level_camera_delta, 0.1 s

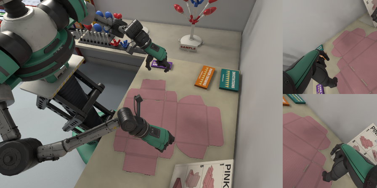R -4 662 256, -5 100 1, 98 5 -17, 42, tips 15 6 122, 16 83 117, 6 43 75, -10 40 66, -21 39 60. L 15 578 582, -2 100 0, -95 -2 30, 43, tips 15 -6 122, 16 -85 119, 6 -43 75, -10 -40 66, -21 -39 60. Base. Camera 773, -9 79 61, 99 11 0

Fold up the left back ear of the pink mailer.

R512516498500500500495t500504492i500498495m500500500r500500500l501500500 L519535495500495501494t500495492i500504493m500500500r500500500l500500500 B500500500
